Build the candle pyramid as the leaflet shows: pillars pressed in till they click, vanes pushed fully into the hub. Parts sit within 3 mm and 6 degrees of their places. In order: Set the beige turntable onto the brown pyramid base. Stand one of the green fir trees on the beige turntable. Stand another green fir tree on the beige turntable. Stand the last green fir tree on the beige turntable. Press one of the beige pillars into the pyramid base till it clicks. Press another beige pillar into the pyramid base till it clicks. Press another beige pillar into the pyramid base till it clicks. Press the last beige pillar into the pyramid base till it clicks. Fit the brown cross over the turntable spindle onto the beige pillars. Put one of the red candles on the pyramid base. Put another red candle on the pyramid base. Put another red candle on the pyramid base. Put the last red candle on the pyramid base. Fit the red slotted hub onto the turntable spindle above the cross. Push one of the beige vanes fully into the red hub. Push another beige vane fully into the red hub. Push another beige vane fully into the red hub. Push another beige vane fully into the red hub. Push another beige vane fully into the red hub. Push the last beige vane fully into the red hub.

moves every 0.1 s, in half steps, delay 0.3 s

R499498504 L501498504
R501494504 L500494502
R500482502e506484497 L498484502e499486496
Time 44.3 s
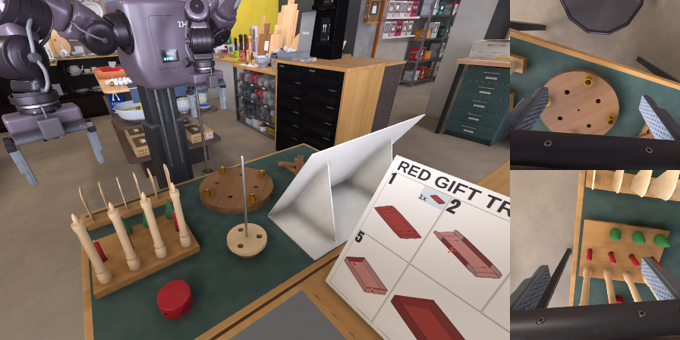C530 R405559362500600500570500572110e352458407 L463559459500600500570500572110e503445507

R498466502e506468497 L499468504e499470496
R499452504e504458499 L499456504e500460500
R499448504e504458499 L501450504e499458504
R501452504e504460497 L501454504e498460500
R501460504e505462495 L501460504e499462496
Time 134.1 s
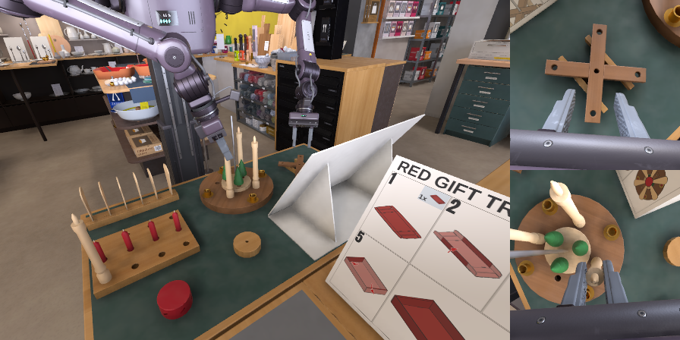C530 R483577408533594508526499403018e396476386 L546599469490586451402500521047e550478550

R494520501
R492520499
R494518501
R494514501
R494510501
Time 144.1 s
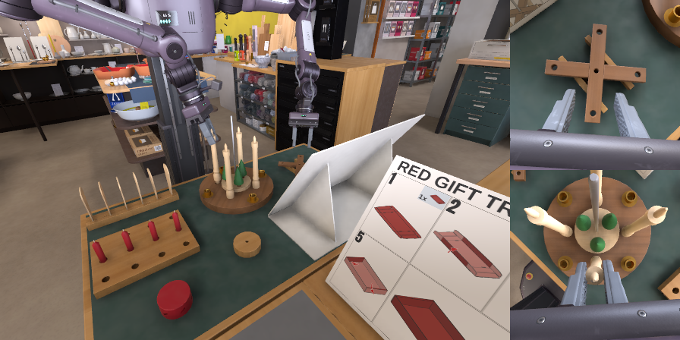C530 R470574428533594495487499401018e394477386 L546599469490586451402500521047e550478550

R496510501
R496510501
R496510501
R496516501
R496520501
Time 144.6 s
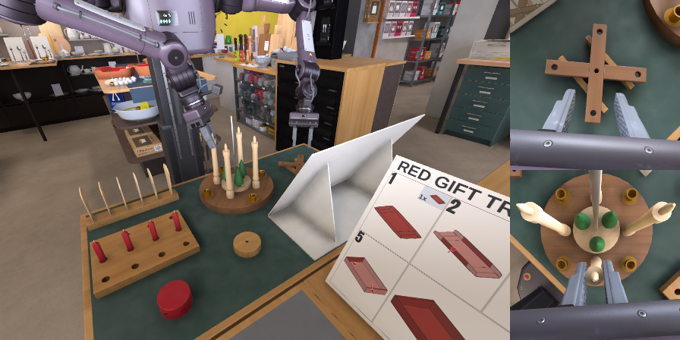C530 R470576428533594494487498401018e395479386 L546599469490586451402500521047e550478550

R496520499
R496520499
R496518501
R496514501
R496508499
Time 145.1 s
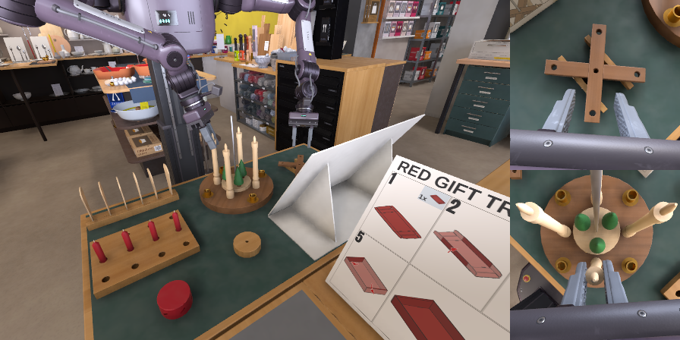C530 R470577428534594494487498401018e395480386 L546599469490586450402500521047e550478550

R496504501
R496498501
R498496500
hold
hold
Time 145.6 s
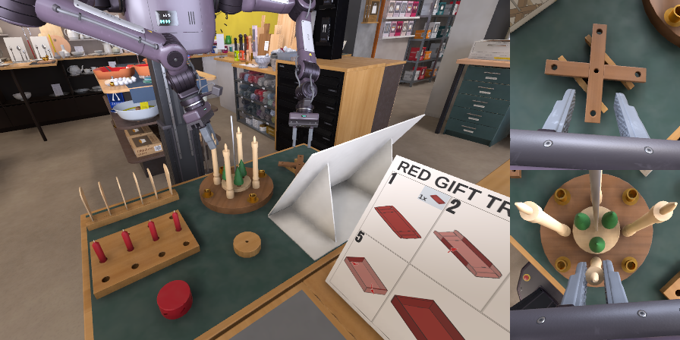C530 R469577428533594494487498401018e395479386 L546599469490586451402500521047e550479550

R500496502500500500518
hold
hold
hold
hold
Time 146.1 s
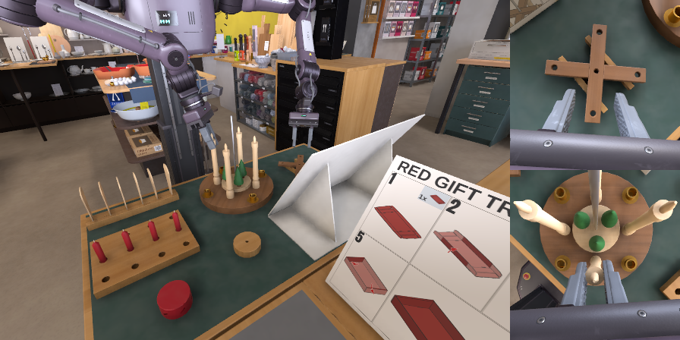C530 R469577428532594494487498401018e395479387 L546599469490586451402500521047e550478550

hold
hold
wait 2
R492486499
R486468500500500500494
R475454496500500498500
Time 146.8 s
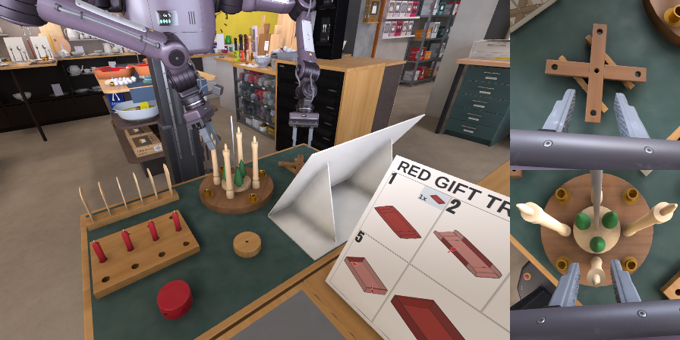C530 R470577428532594494488498401036e395479387 L546599470490586450402500521047e550478550

R461448486501498496500
R448464464501494494500
R434494439501490492500
R430512426502490488500e353494531
R429516422502490488500
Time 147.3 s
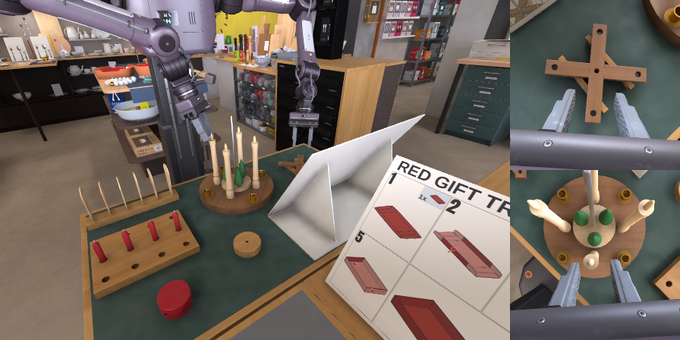C530 R465568427534594495488499401036e387474386 L546599469490586450402500521047e550478550

R429516422500490488500
R432516426500490488500
R432516426500490488500
R429516424500488488500
R429516424500488490500
